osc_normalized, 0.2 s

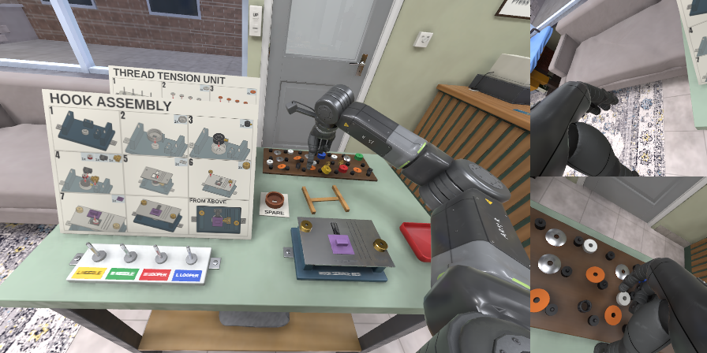R 541 -459 45, -13 13 -98, 71 -67 -18, 48, tips 15 3 124, 15 90 125, 7 43 75, -10 40 66, -21 39 60. L 419 369 312, 0 0 -100, -100 0 0, 96, tips 15 12 123, 21 -106 124, 4 -106 125, -13 -107 122, -28 -104 102. Base. Head -29 32. Camera 152 -43 416, 65 -41 -64, -48 -88 8

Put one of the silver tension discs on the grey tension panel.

[0.004, -0.003, -0.002, 0.000, 0.000, 0.000, 0.01, -0.006, 0.007, -0.006, 0.000, -0.016, -0.023, 0.000, 0.000, 0.000, 0.000, 0.000, 0.000, 0.000, 0.000, 0.000, 0.000, 0.000, 0.000, 0.000, 0.000, 0.000, -1.00, 0.000, 0.000, 0.000, 0.000, 0.000, 0.000, 0.000, 0.000, 0.000, 0.000, 0.000, 0.000, 0.000, 0.000, 0.000, 0.000, 0.000, 0.000, 0.000, 0.000]
